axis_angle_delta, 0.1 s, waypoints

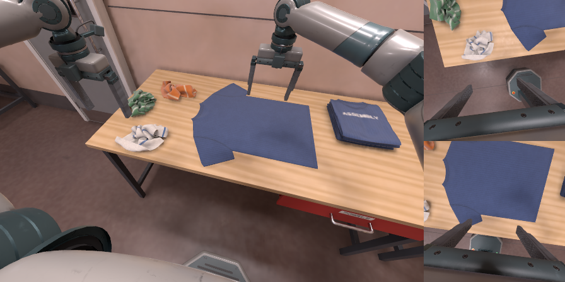R 722 -38 1133, 0 0 -100, 0 -100 0, 128. L 452 447 1170, 0 0 -100, 0 -100 0, 128. Base. Head 15 50. Camera 128 24 1520, 62 16 -77, 26 -97 0

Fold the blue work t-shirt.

right position: 0.0 0.0 0.0; rotation: 0.87 -0.41 -0.28 0.1
left position: 0.0 0.0 0.0; rotation: 0.71 -0.70 -0.04 0.1
base: 4.2 -1.7 0.1
head: -0.1 -0.1
